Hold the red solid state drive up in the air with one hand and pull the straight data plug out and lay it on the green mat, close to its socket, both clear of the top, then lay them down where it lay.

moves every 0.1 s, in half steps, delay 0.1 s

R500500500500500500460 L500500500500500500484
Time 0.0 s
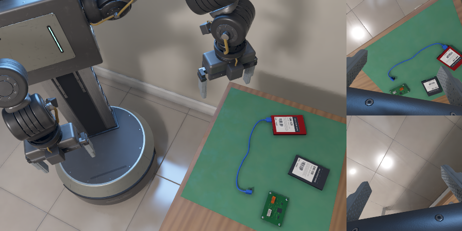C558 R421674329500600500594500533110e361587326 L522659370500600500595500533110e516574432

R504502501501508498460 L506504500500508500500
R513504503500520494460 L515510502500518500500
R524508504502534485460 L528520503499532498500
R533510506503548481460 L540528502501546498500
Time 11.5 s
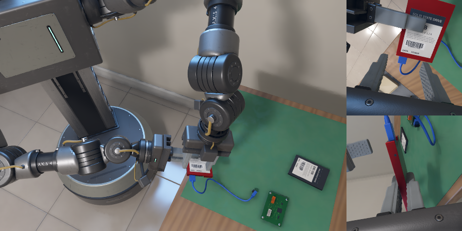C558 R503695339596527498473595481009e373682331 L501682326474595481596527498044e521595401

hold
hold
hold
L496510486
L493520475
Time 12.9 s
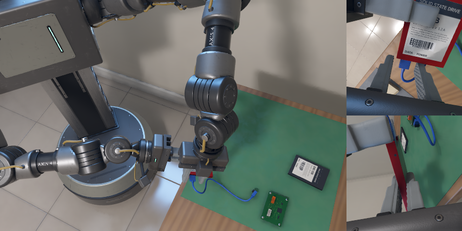C558 R503695339596527498473595481009e373682331 L498691321474595481596526498034e519600394

hold
L498500501
hold
hold
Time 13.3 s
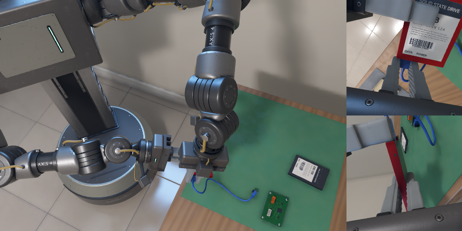C558 R503695339596527497473595482009e373682331 L498691321474595481596526498015e519600394

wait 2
L498498494
L499498490
L500496484
L501496479
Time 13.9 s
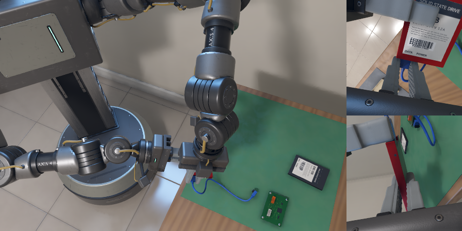C558 R503695338596527497473595482009e372682331 L498691320473595481596527498015e519600393

L501492473
L502492468
L499496482
L498498492
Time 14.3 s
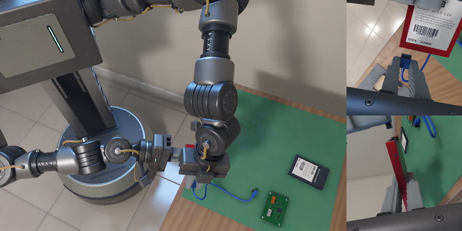C558 R503695339596527497473595481009e373682331 L498690316474595481596527498015e517600390

hold
hold
L501500502
hold
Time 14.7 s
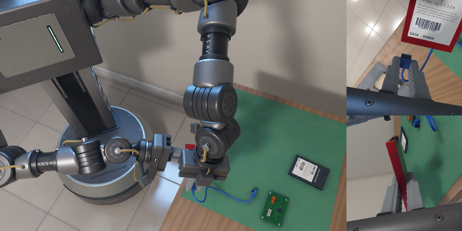C558 R503695339596527498473595481009e373682331 L498690315474595481596527498015e516600389

hold
L511482503
L525464510500502500500
L541448522500506500500
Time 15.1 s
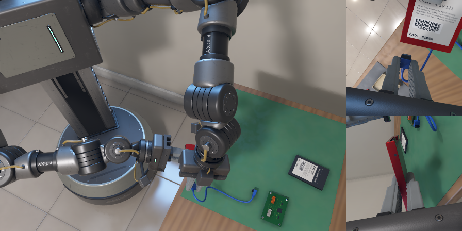C558 R503695339596527498473595481009e373682331 L499690315474595481596527498015e516599389

L545448537499510498500
L540470562498522494500
L528496581500532492500
L523516593499542490500
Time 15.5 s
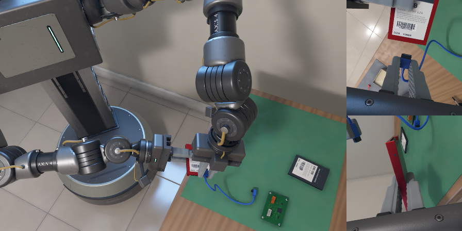C558 R503695339596527498473595481009e373682331 L507681322474595482596525490015e518594397

L521520594499546488500
L523522593496550485500
L527522592495554483500
L533530592495556483500
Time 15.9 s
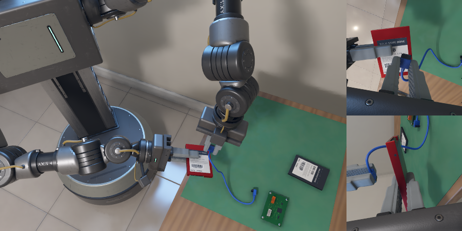C558 R503695339596527498473595481009e373682331 L512684340477597488590517461015e522591409

L541540590496556485500
L549548588498556484500
L556550584498554484500
L564546582498554486500
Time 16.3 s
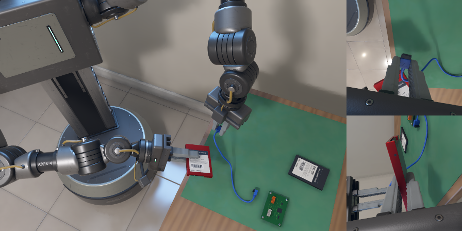C558 R503695339596527498473595481009e373682331 L520692359484598492570506429015e526591420

L572542580500554485500
L579538576500554485500
L583536571503554487500
L590534563503552489500
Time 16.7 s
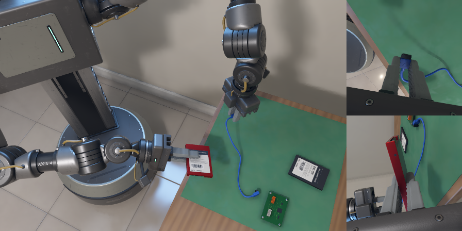C558 R503695339596527498473595481009e373682331 L533701375491600496539500408015e529594428

L592534556503550489500
L583536546503544489500
L565536534502534491500
L536540519501520496500
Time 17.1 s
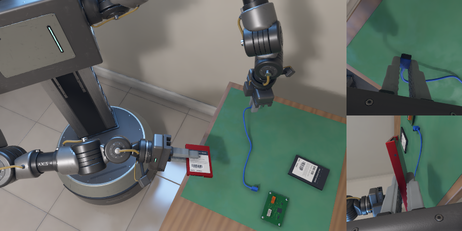C558 R503695339596527498473595481009e373682331 L549707385497600499510499400015e531597430

L514542506499508498500
L502536501
L500526500
L498512499
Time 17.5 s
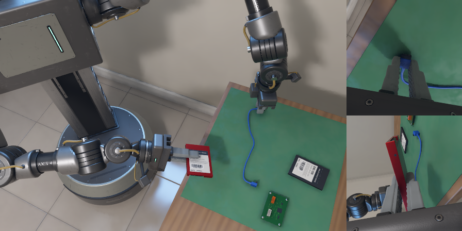C558 R503695339596527497473595481009e373682331 L556716389499600500497500400015e533602428

L498504499500500500517
hold
hold
hold
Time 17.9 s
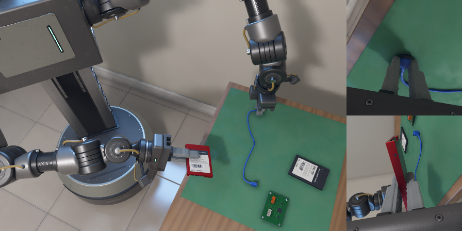C558 R503695339596527498473595481009e373682331 L556718388499600500497500400015e533603428

hold
hold
hold
hold
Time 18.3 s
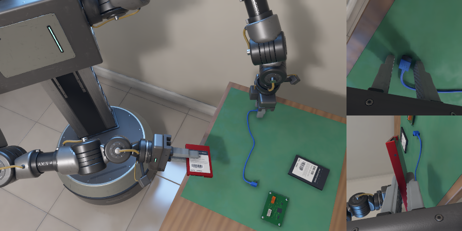C558 R503695339596527498473595481009e373682331 L556718388499600500497500400032e533603428

hold
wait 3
L498478501
L495456497500498500500
L486440485500488500500
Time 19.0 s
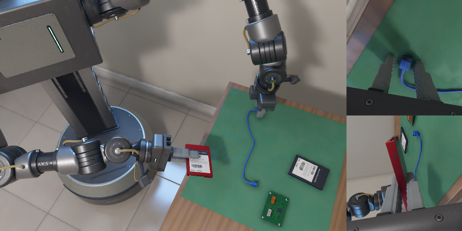C558 R503695339596527498473595481009e373682331 L556717388499600500497500400032e533603428

L473440470499476504500
L455450448500460508500
L442462433501448510540
L436468426501444510540
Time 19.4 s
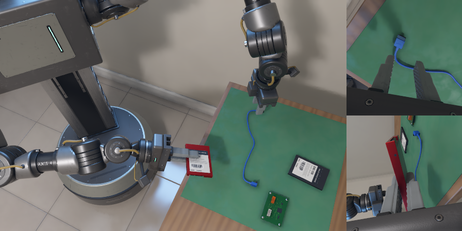C558 R502695339596527497473595481009e373682331 L551705383497600499513500401032e530597428

L436468424501442510540
L434468425501442512540
L434468425501442512540
L436468424501442512527
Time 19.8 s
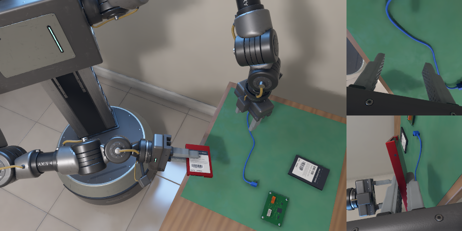C558 R503695339596527498473595481009e373682331 L540700370492600498545502411060e528595421

L436468424504442514500
L436468424506442513500
L436468426506442513500
L434468425506442515500
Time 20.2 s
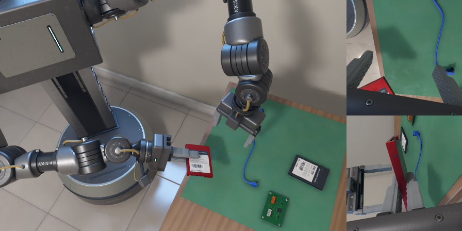C558 R503695339596527497473595481009e373682331 L526693353484599495579510440094e525594413

L436466424506442515500
L437468428508446514500
L442472433508450512500
L455478448507460511500
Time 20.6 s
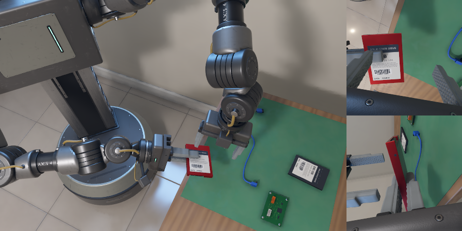C558 R503695339596527497473595481009e373682331 L513686338477597492595521476094e522594403

L467484463505470509500
L483490482
L494496493
hold
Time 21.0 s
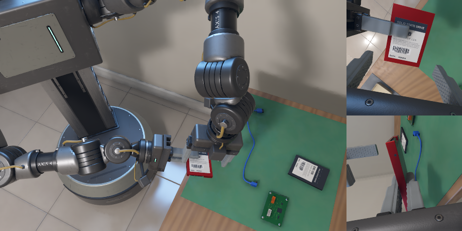C558 R503695339596527498473595481009e373682331 L506683330473596491596527497094e520595398

L500500500500500500500
hold
L498508499
L493522498
L489536497
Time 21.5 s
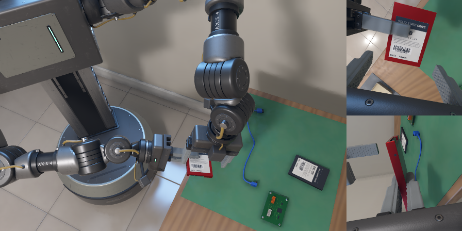C558 R503695339596527498473595481009e373682331 L506684329473596491596527497094e519595398

L487544497
L489540497
L491532498
L494520500
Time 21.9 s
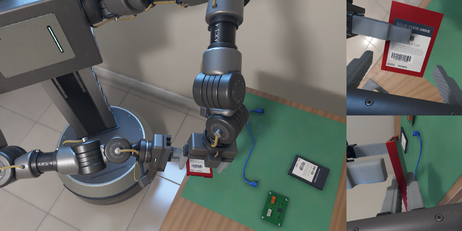C558 R503695339596527497473595481009e373682331 L504691329473596491596527497094e520599396

hold
hold
hold
L500498500500500500460
L500498500500500500460
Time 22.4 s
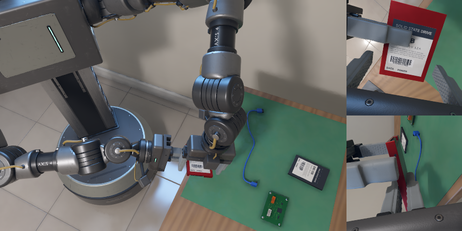C558 R503695339596527498473595481009e373682331 L503694329473596491596527497094e521601395

L500500500500500500460
hold
hold
hold
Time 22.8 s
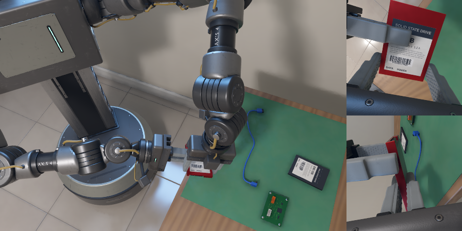C558 R502695339596527497473595481009e373682331 L503694329473596491596527497069e521601395

hold
hold
R500498500500500500525
hold
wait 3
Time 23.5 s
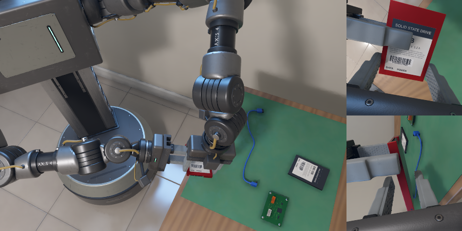C558 R503695339596527497473595482033e373682331 L503694329473596491596527497069e521601395

hold
R490498501 L508500500
R473494501 L527506501
R454488500 L546510508499508496500
R444484501 L558514522496522493500
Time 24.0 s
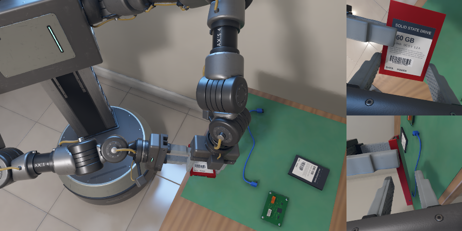C558 R500694339596527497473595481034e371682330 L505694329473596491596527497069e521601395

R445484503 L566512538494536487500
R453486502 L570512551492548486500
R468490503 L573512557491554484500
L575514556493556483500
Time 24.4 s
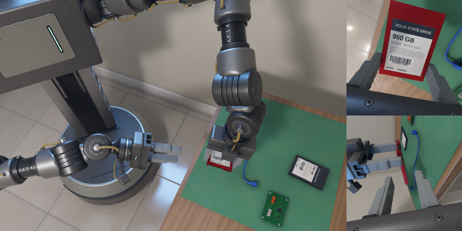C558 R490691339596527497473595481034e362684326 L518697335478597492595520475069e522600398

L575514554495556481500
L575514556495556483500
L573514557496554485500
L573512557498554484500
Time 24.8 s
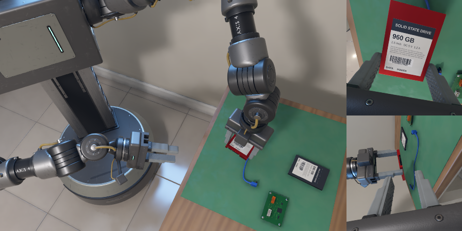C558 R488691339596527497473595482034e360684325 L535700348487599495577506436069e524598404

R498500501 L575512554500556484500
L575512554500558484500
L573512557502556485500
L576512558504556484500
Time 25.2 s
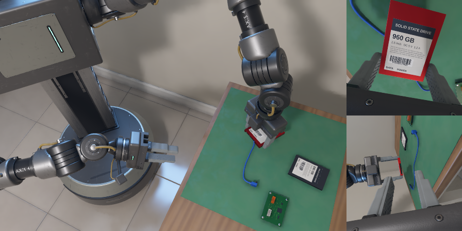C558 R488691339596527497473595482034e360684325 L549703359496600497547499412069e525597408

L573512557505556486500
L573514555505556486500
L565518549505548486500
L550526538503538489500
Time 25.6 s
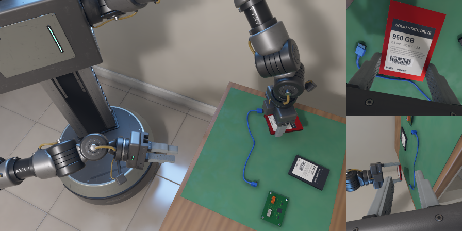C558 R488691339596527497473595481034e360684325 L562706369504600499515499401069e526597410

L531536523502524493500
L513542511
L504538501
L499530498499500498500
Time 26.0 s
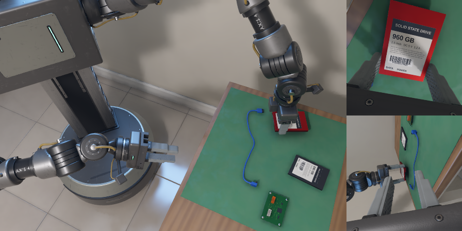C558 R488691339596527497473595481034e360684325 L570713374509600500496500400069e528602410

L498518501
L499508502
L500500500500500500521
hold
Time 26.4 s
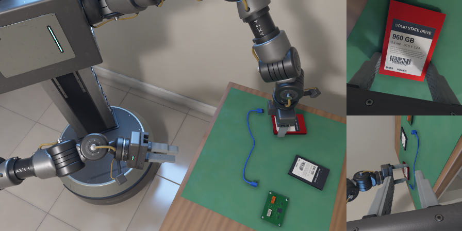C558 R488691339596527497473595481034e360684325 L570717374509600500496500400069e529605409

hold
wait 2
L498500501
hold
hold
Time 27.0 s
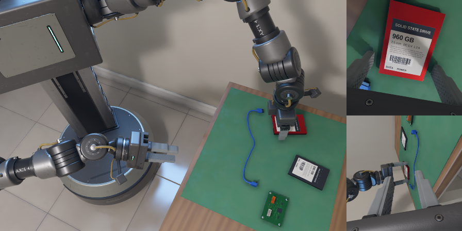C558 R488691339596527497473595481034e360684325 L570717374509600500496500400090e529605409

hold
L498482501
L496462501
L494438500
L492422500
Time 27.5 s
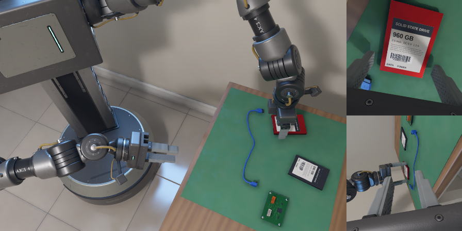C558 R488691339596527497473595481034e360684325 L570714374509600500496500400090e528602410

L492414500
L492418502
L494436500
L496454501
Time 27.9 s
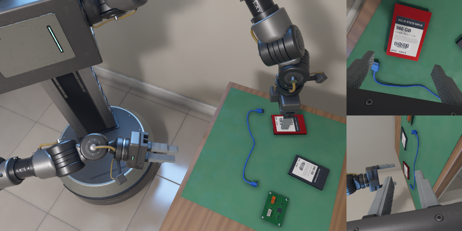C558 R488691339596527498473595481034e360684325 L568698374510600500496500400090e525592414

L498478501
hold
L500500500
hold
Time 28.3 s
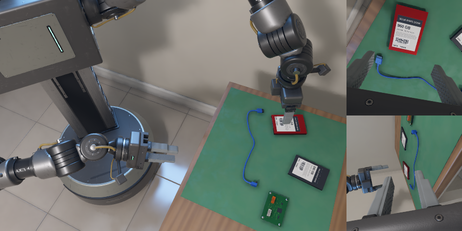C558 R488691339596527497473595481034e360684325 L568692374509600500496500400090e523588415

hold
hold
hold
hold
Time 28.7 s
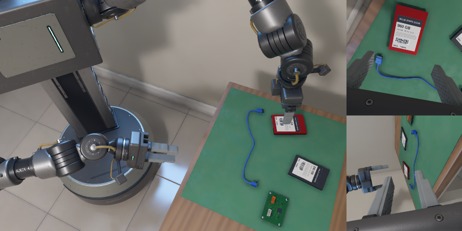C558 R488691339596527497473595481034e360684325 L568692374509600500496500400090e523588415

hold
hold
hold
hold
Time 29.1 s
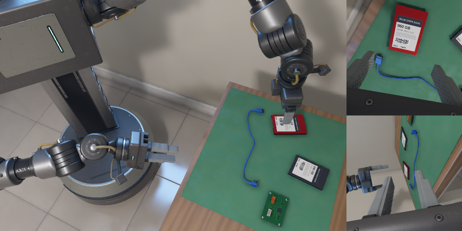C558 R488691339596527497473595481034e360684325 L568692374509600500496500400090e523588415

done
